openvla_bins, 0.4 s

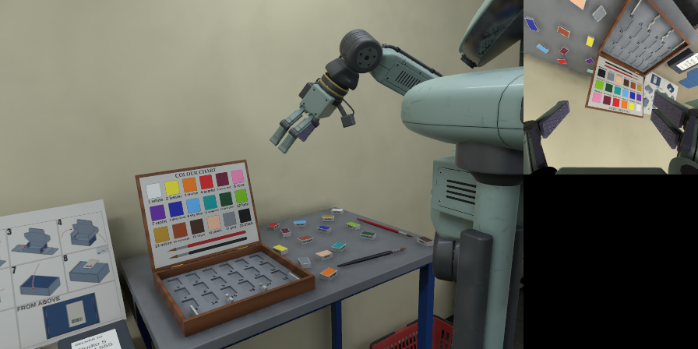R 65 -73 839, -53 70 47, -48 21 -85, 120. Base. Camera 422, -6 -98 -20

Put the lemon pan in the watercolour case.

99 162 156 114 114 93 255 129 128 128
